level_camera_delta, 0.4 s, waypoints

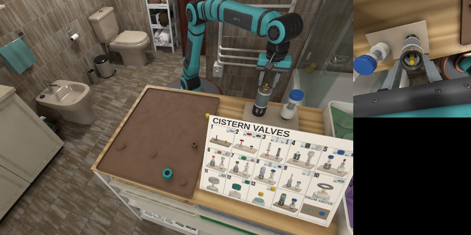R 320 534 631, 0 100 0, -94 0 35, 42. Base. Camera 737, -8 74 66, 99 11 0

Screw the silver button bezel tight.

R500505500500620500499 B500500500
